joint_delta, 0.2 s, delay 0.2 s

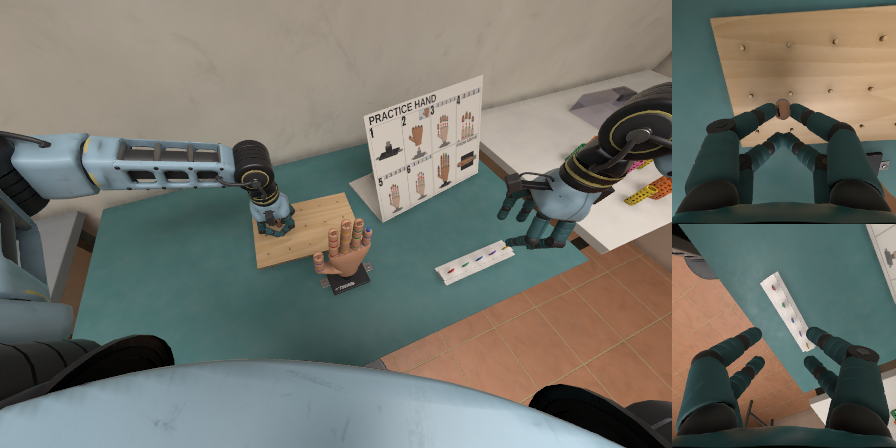R joints 116 79 -107 122 -82 95 -135, 390 -317 201, 0 0 -100, 100 -4 0, 45, tips 19 -31 131, 19 31 131, -19 31 131, -19 -31 131. L joints 100 51 -114 117 -96 71 -6, 426 189 72, 6 2 -100, 32 -95 1, 10, tips 19 11 130, 19 -15 131, -19 -5 130, -19 4 130. Torso joints 658. Base. Camera 123 8 565, 55 6 -83, 10 -99 0

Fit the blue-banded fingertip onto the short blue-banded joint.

R499500499500499499500500t500499500i500501500m500501500r500500500 L574338599431647613870490t500475486i500538475m500533475r500467474 T501 B500500500
